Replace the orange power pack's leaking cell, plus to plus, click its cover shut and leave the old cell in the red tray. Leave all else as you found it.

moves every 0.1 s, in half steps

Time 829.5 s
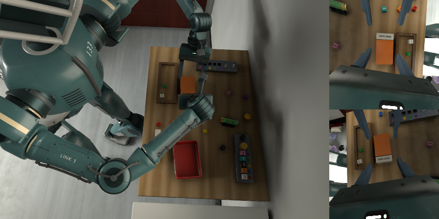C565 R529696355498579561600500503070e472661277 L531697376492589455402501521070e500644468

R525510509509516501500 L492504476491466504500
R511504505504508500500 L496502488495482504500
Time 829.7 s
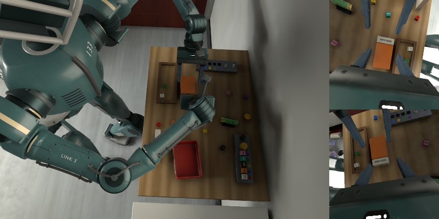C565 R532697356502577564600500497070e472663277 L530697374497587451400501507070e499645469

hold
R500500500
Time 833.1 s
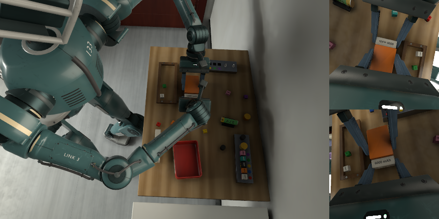C565 R532710360503576565600500496057e471669281 L533705370498587450400501504057e503644465

L499468502
R501508498498500499510 L503460502
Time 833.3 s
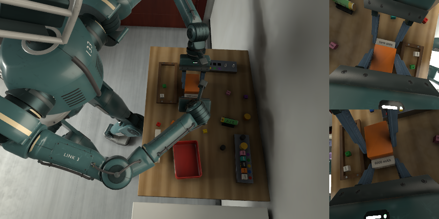C565 R532710360503576565600500496057e471669281 L533702370498587450400500504057e503644465

R500504500 L526452507500498500500
R500494500500500500500 L555454514
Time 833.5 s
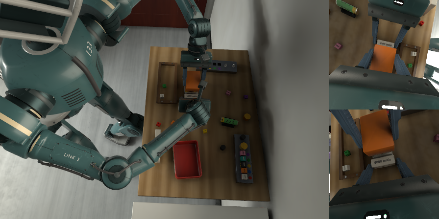C565 R532710360503577564600499496067e471670281 L535697370499587450400500504057e503643466

L587470520500496500500
R501496503 L608494524500494500500
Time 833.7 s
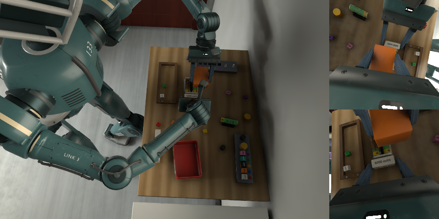C565 R532709360503576564600499496067e471669280 L541693372499587450400500503057e504642464

R501498506 L593530521500494500500
R500496512 L564556515
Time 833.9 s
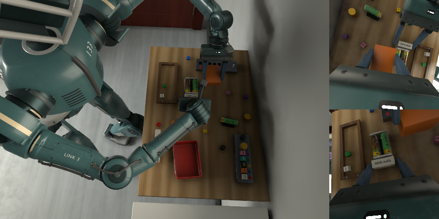C565 R532709360503576564600500496067e471669281 L552694374500587450400500501057e507642461

R500498526 L532564509
R501500539 L511556502500498500500
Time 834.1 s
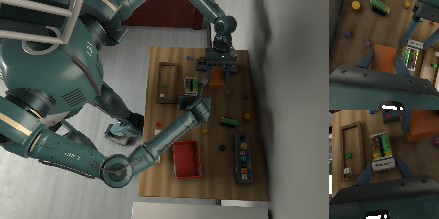C565 R532709363503576564600500496067e471669282 L558702376500587450400500500057e509644460

R501502536 L500542500e503502495
R499504523500500500460 L499530502500500500511
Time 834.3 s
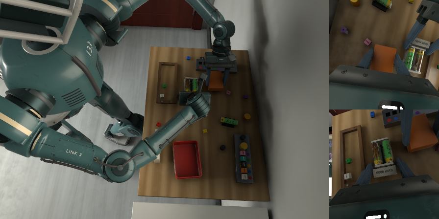C565 R532709367503576564600499496067e472669286 L558707376500587450400500499057e509644459

R499504509500500500460 L500516500
R501502503500500500460
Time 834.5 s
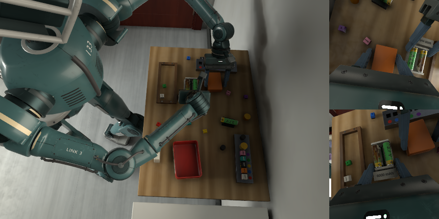C565 R532709368503576564600499496058e472669287 L558709376500587450400500500068e510644459

R500500500500500500490
R500500500500500500490 L499496502
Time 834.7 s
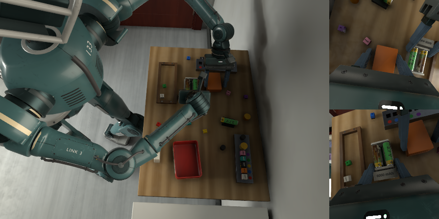C565 R532709368503576564600499496057e472669287 L558709376500587450400500500068e510644459

R500500500500500500490 L499478502
L497454501
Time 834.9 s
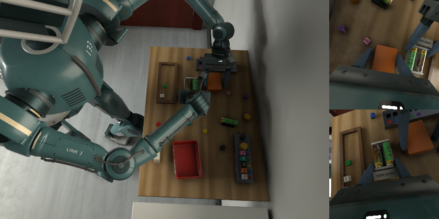C565 R532709368503576564600499496057e472669287 L558707376500587450400500500068e509644459

L479428499
L452420500500502500460
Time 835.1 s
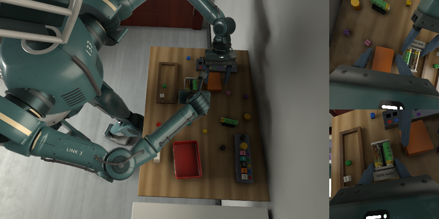C565 R532709368503576564600499496057e472669287 L557702376500587450400500500068e508643461

L415452500501506498460
L388498500500506500460
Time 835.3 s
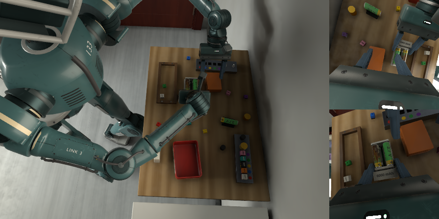C565 R532709368503576564600499496057e472669287 L551694376500587450400500500063e504643464

L401526499500506500464
L435532499
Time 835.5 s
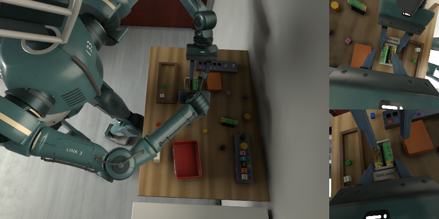C565 R532709368503576564600499496057e472669287 L539695376499587450400501503045e499644468

L469522500
hold
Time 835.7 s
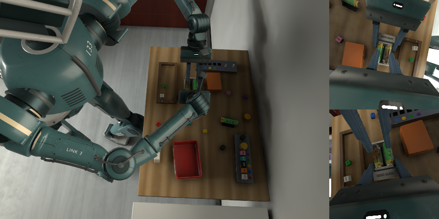C565 R532709368503576564600499496057e472669287 L533699376499587450400501504023e498644469

L500502500
hold
L500500500
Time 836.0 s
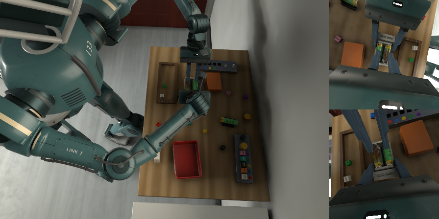C565 R532709368503576564600499496057e472669287 L533699376498587450400500504023e498645469

hold
L493508500
L478524500
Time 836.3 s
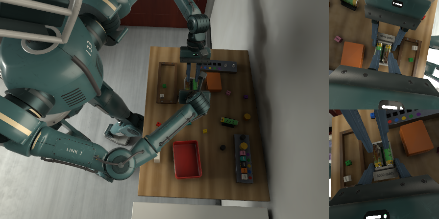C565 R532709368503576564600499496057e472669287 L533699376498587450400500504023e498645469

L475536503499500502500
L485538502
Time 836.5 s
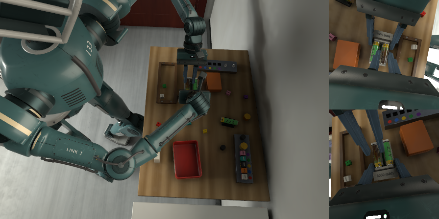C565 R532709368503576564600499496057e472669287 L530703376498586450400500504023e497645470

R500502500 L497534501
R500506500 L500526500
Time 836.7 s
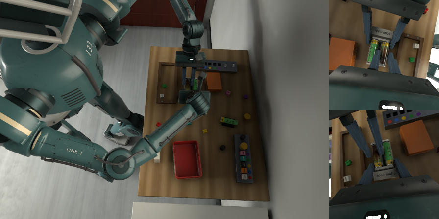C565 R532709368503576564600499496057e472669287 L529706376498586450400500504023e497646470

R500508500 L500516500500500500478
L500508500
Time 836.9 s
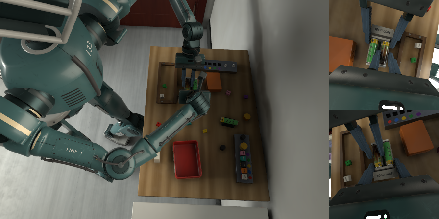C565 R532709368503576564600499496057e472669287 L529709376498586450400500504022e497646470

hold
hold
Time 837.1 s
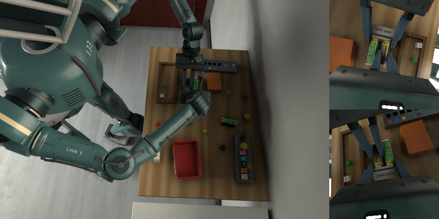C565 R532709368503576564600499496057e472669287 L529709376498586450400500504017e497646470

L500498500
L500490500
L500478500
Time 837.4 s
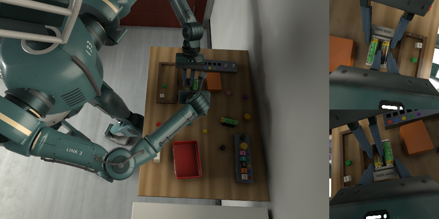C565 R532709368503576565600499496057e472669287 L529708376498587450400500504017e497646470

L500464500
R500506500500500500515 L500466500
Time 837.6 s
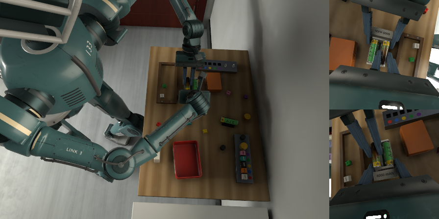C565 R532709368503576564600499496057e472669287 L529706376498586450400500504017e496645470

R500502500 L500470500
R501496498 L500474500
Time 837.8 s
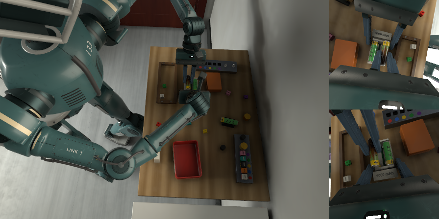C565 R532710368503577564600500496064e472669287 L529702376498586450400500504017e496645471

R499488494 L500476500
R499478483 L501478498
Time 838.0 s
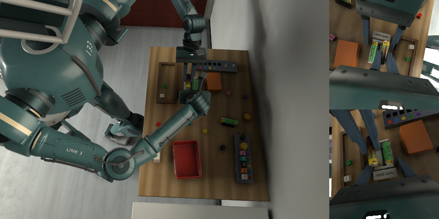C565 R532709367503576564600499496072e472669286 L529699376498586450400500504017e496645471

R498460470 L500478496
R491438451e496468450 L500478486500502500500
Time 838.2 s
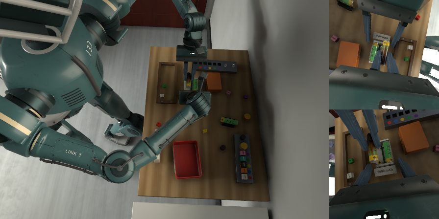C565 R532705365503576564600499496072e472667283 L529697376498586450400500504017e496645471

R474422433497500501500 L497480475500506500500
R446428421493500500538 L497484448500512500500
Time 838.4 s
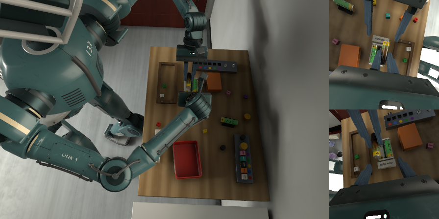C565 R530697358503577564600499495072e471663276 L529694373497586450400500506017e498645469

R411450420490500501500 L495490414500518500500
R388470419487500501500 L492498386500522500500
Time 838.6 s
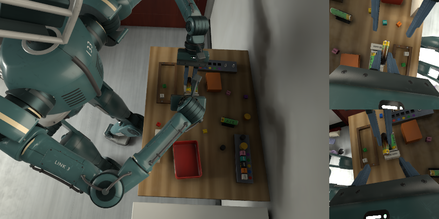C565 R521691350504579561600499495086e466660266 L529693365494586450401500512017e506644463

R379476418487500501500 L490500370500524500500e593456388
R378476420487500501500 L491498366500526500500
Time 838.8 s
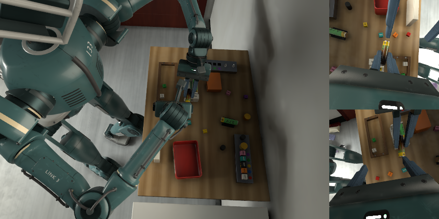C565 R508689341504582557600499495104e459659255 L527694351489587451402499521017e516640451

R380478421487498501500e421474416 L493496365498526499500
R397482434489498502500 L492500364498526499500
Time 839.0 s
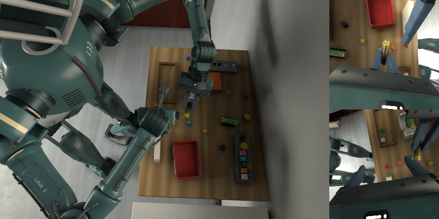C565 R496686333504584554600499495110e451656246 L527693337484587453405499530017e524637437

R422486451492498502500 L492500364498526499500
R453492470494500501500 L492504367500526500500
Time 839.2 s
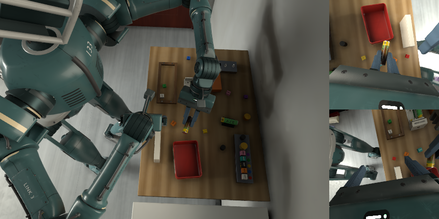C565 R487684328503586551600499495110e444654240 L526693323480587454408500539017e528637423

L493510373499524502500
R497500498 L495516392497520501500e505518384
